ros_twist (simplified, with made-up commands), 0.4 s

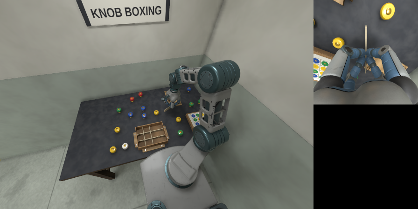R 475 -126 102, 1 0 -100, 92 -40 1, 5, tips 0 -12 156, 13 0 156, 0 12 157, -12 0 157. Base. Camera 13 140 740, 61 -19 -77, -30 -95 0

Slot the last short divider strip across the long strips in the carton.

twist: {linear: {x: -0.101, y: 0.105, z: 0.000}, angular: {x: 0.00, y: 0.00, z: 0.69}}
gripper: {position: 0.000}
thumb: {thumb_x: 0.000, thumb_y: 0.000, thumb_z: 0.000}
index: {index_x: 0.000, index_y: 0.000, index_z: 0.000}
middle: {middle_x: 0.000, middle_y: 0.000, middle_z: 0.000}
ring: {ring_x: 0.000, ring_y: 0.000, ring_z: 0.000}
cmd_vel: {linear: {x: 0.000, y: 0.000}, angular: {z: 0.000}}
